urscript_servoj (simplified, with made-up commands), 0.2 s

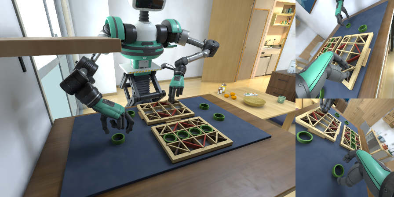R joints 47 40 -16 62 78 -88 -74, 565 -349 63, 1 2 -100, 34 94 2, 59, tips 15 10 124, 24 83 125, 7 84 125, -10 40 66, -22 39 60. L joints 72 49 -94 126 34 -49 47, 398 12 49, 4 -7 -100, -71 70 -8, 6, tips 15 -35 125, 24 -55 126, 6 -57 125, -10 -42 56, -22 -41 51. Torso joints 233. Base. Camera 1019 -441 384, -83 40 -40, 44 90 -1
right: servoj([0.8277, 0.6953, -0.2861, 1.0873, 1.3693, -1.5334, -1.2951])
right: rq_move(99)
right: set_thumb([0.015, 0.010, 0.124])
right: set_index([0.024, 0.083, 0.125])
right: set_middle([0.007, 0.084, 0.125])
right: set_ring([-0.010, 0.040, 0.066])
right: set_little([-0.022, 0.039, 0.060])
left: servoj([1.2614, 0.8542, -1.6338, 2.1937, 0.5956, -0.8513, 0.8276])
left: rq_move(238)
left: set_thumb([0.015, -0.035, 0.125])
left: set_index([0.024, -0.055, 0.126])
left: set_middle([0.006, -0.057, 0.125])
left: set_ring([-0.010, -0.042, 0.056])
left: set_little([-0.022, -0.041, 0.051])
set_torso([0.233])
set_base([0.000, 0.000, 0.0000])

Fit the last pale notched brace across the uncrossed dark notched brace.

right: rq_move(98)
right: set_little([-0.021, 0.039, 0.060])
left: servoj([1.2609, 0.8542, -1.6336, 2.1936, 0.5951, -0.8500, 0.8278])
left: rq_move(216)
left: set_thumb([0.015, -0.031, 0.124])
left: set_index([0.024, -0.060, 0.125])
left: set_middle([0.006, -0.061, 0.125])
left: set_ring([-0.010, -0.040, 0.061])
left: set_little([-0.022, -0.040, 0.055])
set_base([0.000, 0.000, -0.0001])
